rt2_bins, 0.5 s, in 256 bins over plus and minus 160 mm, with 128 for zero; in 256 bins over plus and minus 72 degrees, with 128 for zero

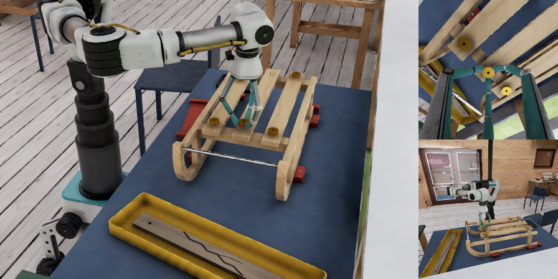R 603 -265 198, 0 0 -100, 96 29 0, 24, tips 0 -18 199, 16 9 199, -15 9 199. Base. Camera 795 -1445 907, -20 82 -54, 97 24 1

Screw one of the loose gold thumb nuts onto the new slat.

0 128 128 123 128 128 128 242 128 130 127 126 127 127 131 127 126 128 128 128
